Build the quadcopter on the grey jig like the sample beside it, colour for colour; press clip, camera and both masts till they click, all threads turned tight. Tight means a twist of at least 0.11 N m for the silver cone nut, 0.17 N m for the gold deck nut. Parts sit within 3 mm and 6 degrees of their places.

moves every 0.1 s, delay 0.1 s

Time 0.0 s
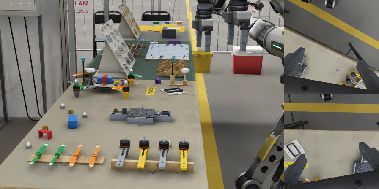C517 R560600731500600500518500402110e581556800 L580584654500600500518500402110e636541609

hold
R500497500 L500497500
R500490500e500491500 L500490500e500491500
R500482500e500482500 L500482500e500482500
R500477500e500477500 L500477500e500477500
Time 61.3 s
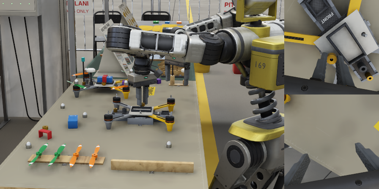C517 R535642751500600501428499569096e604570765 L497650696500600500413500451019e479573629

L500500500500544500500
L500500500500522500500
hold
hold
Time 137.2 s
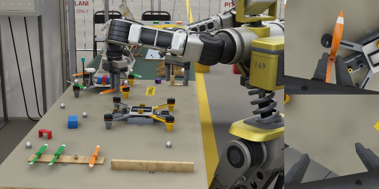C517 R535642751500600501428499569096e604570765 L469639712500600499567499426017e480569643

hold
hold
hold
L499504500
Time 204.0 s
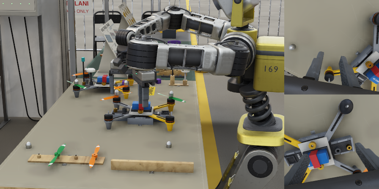C517 R477634676500600500400500508096e522567730 L495634641500600500466500594033e497573569

R502499501
hold
hold
hold
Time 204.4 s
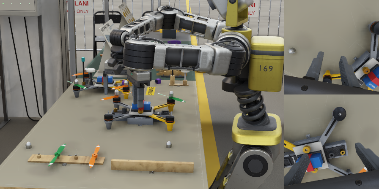C517 R476634676499600500400499507096e522567731 L494634641500600500465500594033e496573569

hold
hold
L494502491500510500500
L487505480500521500496
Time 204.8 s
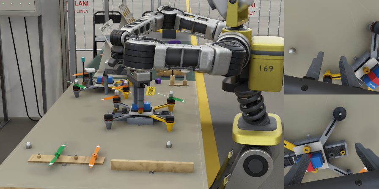C517 R476634676499600500400499507096e521567731 L494634641500600500465500594033e496573569

L481508469500531500500
L477510462500539500500
L474511458500544500500
L473512456500547500500
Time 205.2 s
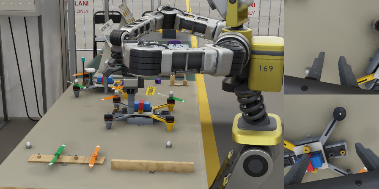C517 R476634676499600500400499507096e521567731 L487637629500600500506500600029e501576558

L472511455500548501500e521504473
L472511455500549501500
L472511455500549500500
L472512456500548500500
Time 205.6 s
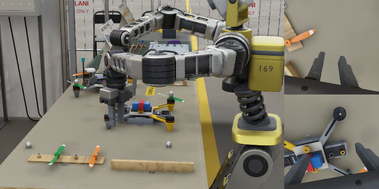C517 R476634676499600500400499507096e521567731 L475642610500600500569500573029e510579547

L474511459500545501500
L477509463500540501500
L482507470499532500500
L486506478499524500500
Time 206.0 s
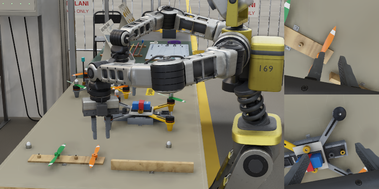C517 R476634676499600500400499507096e521567731 L464646592500600501599500516029e516582542

L493503488500514500500
hold
hold
L500500501
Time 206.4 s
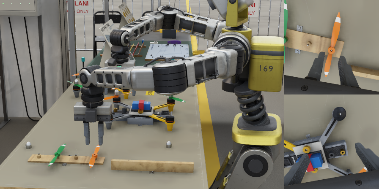C517 R476634676499600500400499507096e521567731 L461648586501600500600499493029e516582541

hold
hold
L499508500
L499516500
L500519500
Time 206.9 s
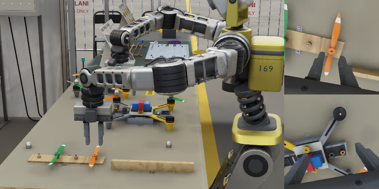C517 R476634676499600500400499507096e521567731 L461649586500600500600500493029e516583541

L500519500e497500502
L500516500e498500502
L500511500
L501506500
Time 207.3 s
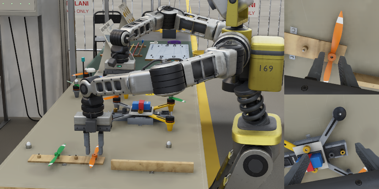C517 R476634676499600500400499507096e521567731 L460658586500600500600500493029e515584542

L500502500
hold
L500500500500500500470
hold
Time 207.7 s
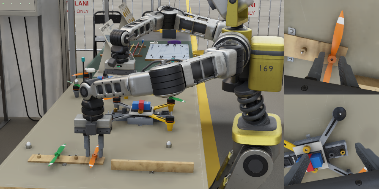C517 R476634676499600500400499507096e521567731 L460659586500600500600500493029e515584542

hold
hold
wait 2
R503501513500509500500 L500491500
R507502527501520499460 L501482501500501500500
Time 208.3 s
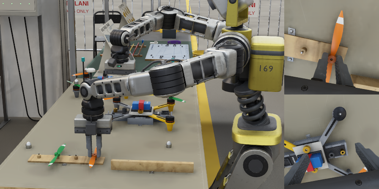C517 R476634676499600500400499508096e521567731 L461658586500600500600500493017e515584542

R511502542501530499460 L508476509500503500500
R514503550501537499460 L517475519500506500500
R516503557502541500484 L529481532500510500500
R517504560502544500500 L539488543500514500500
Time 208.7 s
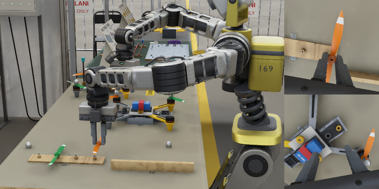C517 R481635695501600502415500553040e528565743 L465648591500600500599500487017e516582541

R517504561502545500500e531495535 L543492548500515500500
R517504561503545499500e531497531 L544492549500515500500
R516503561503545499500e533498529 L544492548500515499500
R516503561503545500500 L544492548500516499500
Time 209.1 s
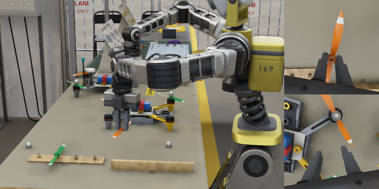C517 R489637724503600504474497596040e544564762 L486644614500600500593500463017e510581547

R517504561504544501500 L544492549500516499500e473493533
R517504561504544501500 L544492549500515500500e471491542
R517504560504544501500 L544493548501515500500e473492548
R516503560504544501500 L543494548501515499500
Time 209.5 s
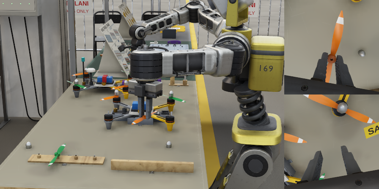C517 R496639751505600506539492592040e559566772 L505641635499600500582500442018e498577564

R516503561505545501500 L541496544500514499500
R516503561505545502500 L537496540500513500500
R517504561505544502500 L530498532501510499500
R517504561505544502500e518512508 L521498524501507499500
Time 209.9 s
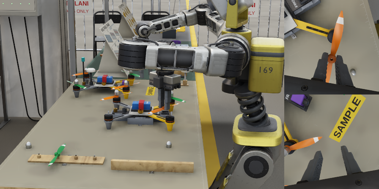C517 R502640774507599508583490555040e567569776 L519639651499600499570500429017e492576583

R516504560506544503500e514514507 L511499513501504500500
R517504561506544503500e509509504 L504500505500502500500
R517506560506544503500
R516508559506543503500
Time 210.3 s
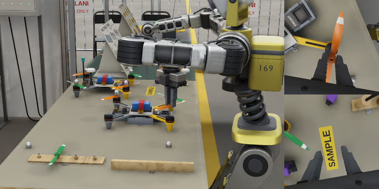C517 R509642800509599510599492491040e573573778 L524639656500600500566500425017e490575592

R514510555506540503500
R512510548506535503500
R508514534505524502500
R504517520503514502500
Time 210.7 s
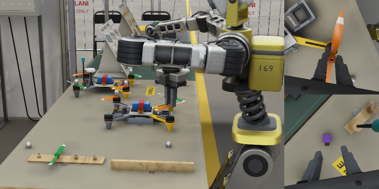C517 R516647823512599512577499437040e568578777 L523639656500600500566500425017e490575592

R501512509502506501500
hold
hold
hold
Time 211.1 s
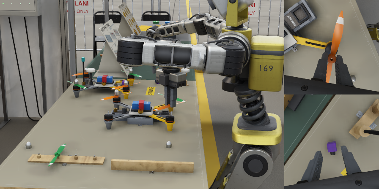C517 R516650826512598513574500433040e566580777 L523639656500600500566500425017e490575592

R500507501500504500500 L499505500
R501515502500508500500 L499509500
R501519502500506500500 L499511500
R502518502 L500511500
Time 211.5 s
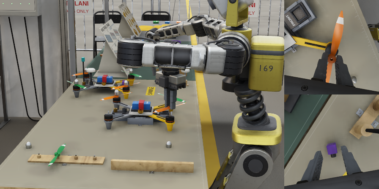C517 R516655826513598512569500427040e564582776 L523642656500600500567500425017e490577592

R502515502 L501511500
R502511502500500500460 L501510500
R500506501 L500508500
L500507500
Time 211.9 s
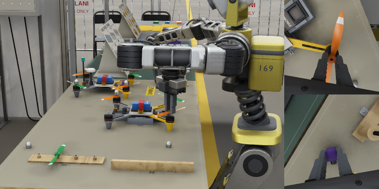C517 R517659827512598512568501427021e563585776 L523645656500600500566500425017e490579593

hold
hold
hold
L500509500
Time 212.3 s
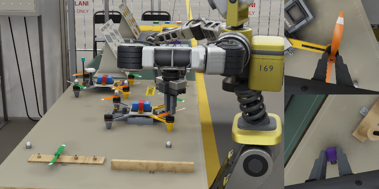C517 R517659827512598512568501427021e562585775 L523646656500600500567500425017e490580593

L500514500
L500514500
L500512499
L500511499
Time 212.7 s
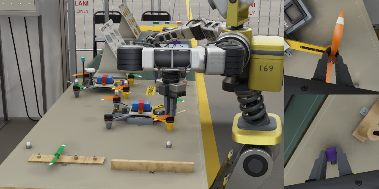C517 R517659827512598513568501427021e562585775 L523648656500600500566500425017e490581593

hold
L500511499499500500500
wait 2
L500508499
L500505499
L500503500
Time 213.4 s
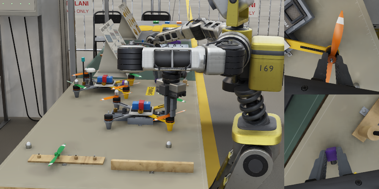C517 R517659827512598512568501427021e562585775 L523648656499600500566501425017e490581593

L500501500499500499513
hold
hold
L499500500
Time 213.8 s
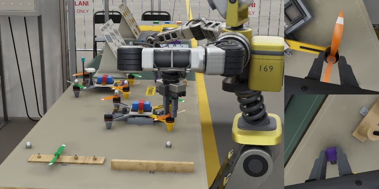C517 R517659827513598512568500427021e562585775 L523649656500600499566500425030e490581593

hold
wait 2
R500490500 L500487497501500500500
R501476498500499500500 L499476491502501498500
R501465488499495500500 L497481473504504494500
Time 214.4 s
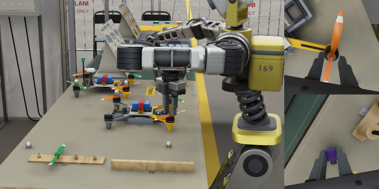C517 R516657827513598512569500427021e563584776 L523645655500600500566500425030e490580592

R501465475498489500500 L494495456506506490500
R501475460497482500500 L494507447508507488500
R501487449496476501500e536491506 L494514446508507488504
R501493442496473501500e532495504 L494517449508506489500
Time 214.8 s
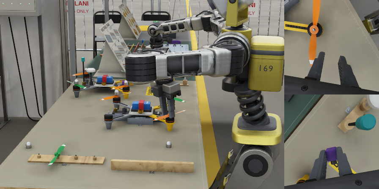C517 R517644814510599512582499442021e575577779 L521644636515598510559499420030e497582565

R501494437496471500500 L494518453508506489500
R501493436496470500500 L495516460506505491500
R500493436496470501500 L496513469505504494500
R500494436496470501500 L498508482503502497500
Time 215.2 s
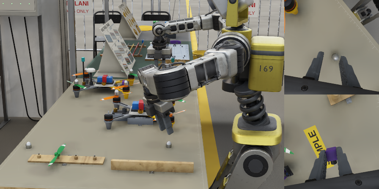C517 R518641785503599510599498487021e588576781 L519651616531593519553500415034e521586538

R501494436497470501500 L499503493
R501494436498470501500
R501494436498470501500e490491499
R500493436499470501500
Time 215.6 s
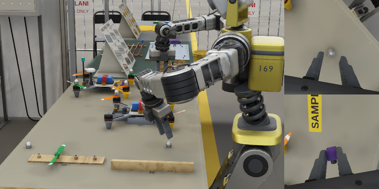C517 R518638758497600508595501531021e587575780 L519652615532593520552500415034e523587536

R500493436499470501500
R501494436499470501500
R501493436500470502500
R501494436500470502500e458480486
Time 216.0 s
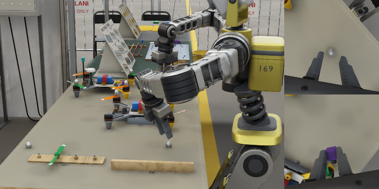C517 R519635734493600506576502565021e578571779 L518652615532593520552500415034e523586536

R501496436501471502500
R500504437501471502500
R500514439501472503500
R501521444501474503500
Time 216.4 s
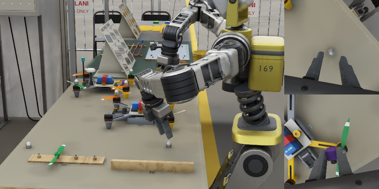C517 R519635707487599504542502591021e558563771 L518652615532593520552500415034e523586536

R501522450501477502500e451502462
R500519459501481502500
R500515469501486502500
R500509481501492501500
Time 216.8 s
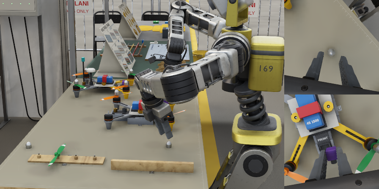C517 R520643688483598502511500599021e537564756 L518652615532593520552500415034e523586536

hold
hold
hold
R499505501 L503507502
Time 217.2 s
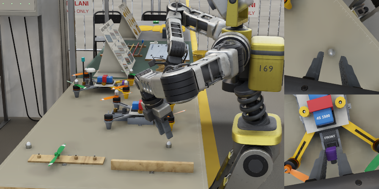C517 R520645684482598501507500600021e533565751 L518652615532593520552500415034e523586536

R498511501500500499500 L505515503
R498513500 L506518504
R499511500 L506517503
R499509500 L505514503
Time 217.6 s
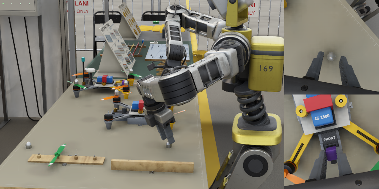C517 R519649685483599501507500600021e532568751 L520658616532593520552500415034e521588537

R500507500 L504511502
R500504500 L502506502
L500502501500501500500
L500500500
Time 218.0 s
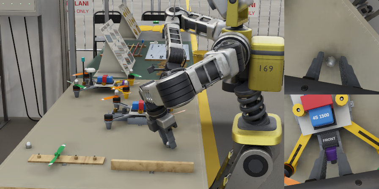C517 R519651685483599501507500600021e531570750 L522662617532593520552500415034e520590538

L500500500500500500466
hold
hold
hold
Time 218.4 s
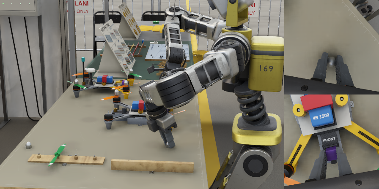C517 R519651685483599501507500600021e531570750 L522662617532593520552500414018e520590539

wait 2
R500505500
R500509500
R500512501
R500514501
R500515501 L499500500
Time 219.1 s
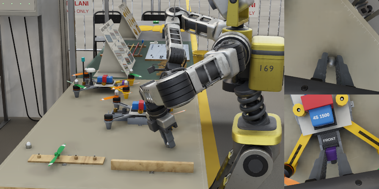C517 R519652685482598502507500600021e531570750 L522662617532593520552500414018e520590539

hold
hold
R500510501
R500507501
R500504501e499499498
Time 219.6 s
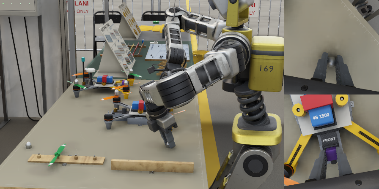C517 R519652685483598501507500600021e531570750 L522662617532593520552500414018e520590539

R500501500500500499519
hold
R500500500
hold
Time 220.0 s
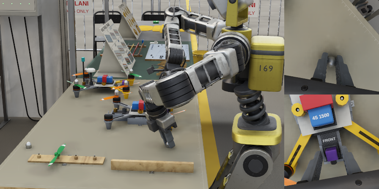C517 R519652685484599501507500600040e531570750 L522662617532593520552500414018e520590538

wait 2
R500487503 L500490506
R501475509 L500479513500501500500
R502470525500500499500 L501473527500502500500e476493520
R503472541 L501472540500502500500e464491534
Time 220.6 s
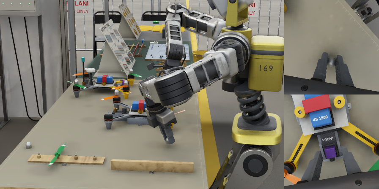C517 R519646686483599501507500600040e534566753 L522657619532593519551500414018e518589540

R505477553499500498500 L501471548500503500500
R508484558500500498500 L501471550500503500500
R509493561500500497500e568512536 L501474548500503500500
R510498562e568519527 L501479544
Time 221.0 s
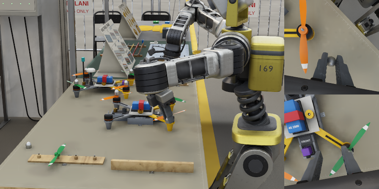C517 R521636707486599501507500600040e557564771 L522645638533593518548500412018e502585557

R511500562500500498500e567523520 L501485537501502500500
R512501563501500498500 L501490527
R513501563501500497500 L500495514
R513500563501500497518 L499498505500500500500
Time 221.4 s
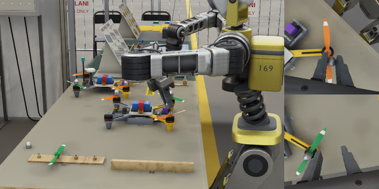C517 R526636733489599500507501600040e586574780 L523638654533593517545500411018e494582573

R514500562501500498500
R515500563501500498500
R515500563501500497500 L500501499
R516500562501500497500e519513494
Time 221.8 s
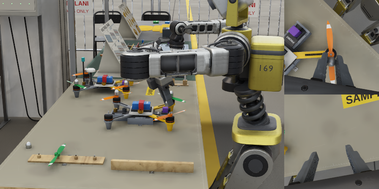C517 R532636760492600500507501600058e606584779 L522637655533593517545500411018e493582575

R517500562501501498500e514512495
R518500562501501498500e508507497
R518500562501500497500e505503498
R519500561501500497500
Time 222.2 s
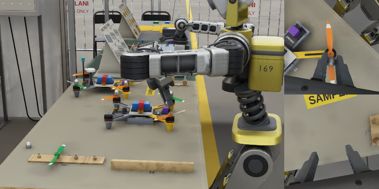C517 R539636786495600499507501600058e613588777 L522637655533593517545500411018e493582575

R519500557501500498500
R518500550501500498500
R514499540501500498500
R511499530
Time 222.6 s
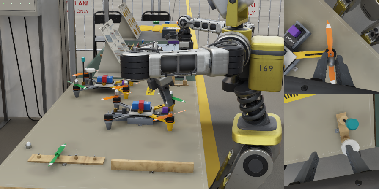C517 R547636810498600499507501600058e612588777 L522637655533593517545500411018e493582575

R506499517
hold
hold
hold
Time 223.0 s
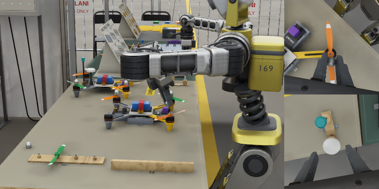C517 R550636818499600499507501600058e610586778 L522637655533593517545500411018e493582575

R499508501501500499500 L503503501
R499516500 L505507503500500499500
R500519500 L506510503
R500519500 L505511502
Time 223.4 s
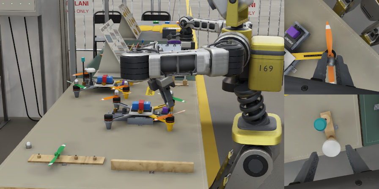C517 R550640818500600500507500600058e610586778 L524639656534593517545500411018e493584576

R500516500 L503511501501500500500
R500512500500500500460 L501510501
R500506500500500500460 L500508500
R500502500500500500460 L500506500
